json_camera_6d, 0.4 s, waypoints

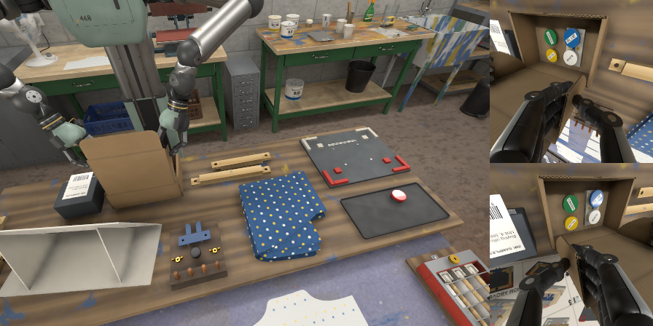R -475 3 756, 44 73 52, 89 -45 -10, 0, tips 0 -10 144, 23 6 147, 0 6 147, -23 7 147. L -254 -39 791, -30 87 39, 90 13 41, 0, tips 0 10 145, 23 -5 147, 0 -7 147, -23 -9 147. Base. Camera 717, -1 -71 -71
{"right": {"position": [-0.475, 0.003, 0.756], "rotation": [-0.162, -0.509, 0.846, 0.885, -0.454, -0.103], "gripper": 0.000, "thumb": [0.000, -0.010, 0.144], "index": [0.023, 0.006, 0.147], "middle": [0.000, 0.006, 0.147], "ring": [-0.023, 0.007, 0.147]}, "left": {"position": [-0.254, -0.039, 0.791], "rotation": [-0.304, -0.478, 0.824, 0.903, 0.130, 0.409], "gripper": 0.000, "thumb": [0.000, 0.010, 0.145], "index": [0.023, -0.005, 0.147], "middle": [0.000, -0.007, 0.147], "ring": [-0.023, -0.009, 0.147]}, "base": [0.000, 0.000, 0.000]}

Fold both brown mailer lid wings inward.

{"right": {"position": [-0.474, -0.004, 0.784], "rotation": [-0.026, -0.301, 0.953, 0.874, -0.470, -0.125], "gripper": 0.000, "thumb": [0.000, -0.002, 0.141], "index": [0.023, 0.002, 0.145], "middle": [0.000, 0.002, 0.144], "ring": [-0.023, 0.000, 0.144]}, "left": {"position": [-0.264, -0.046, 0.819], "rotation": [-0.387, -0.231, 0.893, 0.892, 0.153, 0.426], "gripper": 0.000, "thumb": [0.000, 0.001, 0.141], "index": [0.023, -0.003, 0.145], "middle": [0.000, -0.001, 0.145], "ring": [-0.023, -0.001, 0.143]}, "base": [0.000, 0.000, 0.000]}
